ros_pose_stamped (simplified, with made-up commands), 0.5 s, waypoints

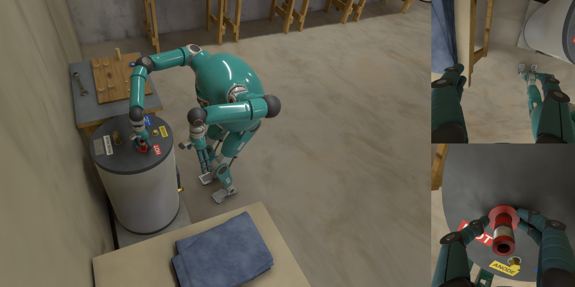R 555 65 821, 1 0 -100, 50 -87 0, 46, tips 0 -32 145, 12 30 146, -12 32 146. L 424 428 1029, 0 0 -100, 0 -100 0, 126, tips 0 75 145, 12 -74 147, -12 -74 147. Base. Camera 819 1160 2001, -38 -57 -73, -85 52 3
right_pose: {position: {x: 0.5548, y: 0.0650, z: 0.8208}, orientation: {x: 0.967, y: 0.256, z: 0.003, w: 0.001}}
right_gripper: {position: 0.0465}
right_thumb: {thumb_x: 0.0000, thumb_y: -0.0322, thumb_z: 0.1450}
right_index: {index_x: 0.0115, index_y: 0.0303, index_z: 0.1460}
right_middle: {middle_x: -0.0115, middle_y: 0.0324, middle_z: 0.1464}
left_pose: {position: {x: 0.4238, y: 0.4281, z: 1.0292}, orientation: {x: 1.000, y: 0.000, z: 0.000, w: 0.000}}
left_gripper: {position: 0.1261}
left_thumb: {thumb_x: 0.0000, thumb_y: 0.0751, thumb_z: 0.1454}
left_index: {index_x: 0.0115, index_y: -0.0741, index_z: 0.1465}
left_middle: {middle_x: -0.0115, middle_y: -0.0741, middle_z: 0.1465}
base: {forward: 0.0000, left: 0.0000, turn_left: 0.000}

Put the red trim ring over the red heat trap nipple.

right_pose: {position: {x: 0.5548, y: 0.0651, z: 0.8195}, orientation: {x: 0.967, y: 0.256, z: 0.003, w: 0.001}}
right_gripper: {position: 0.0547}
right_thumb: {thumb_x: 0.0000, thumb_y: -0.0374, thumb_z: 0.1455}
right_index: {index_x: 0.0115, index_y: 0.0349, index_z: 0.1463}
right_middle: {middle_x: -0.0115, middle_y: 0.0371, middle_z: 0.1467}
left_pose: {position: {x: 0.4238, y: 0.4278, z: 1.0294}, orientation: {x: 1.000, y: 0.000, z: 0.000, w: 0.000}}
base: {forward: -0.0001, left: 0.0000, turn_left: 0.000}
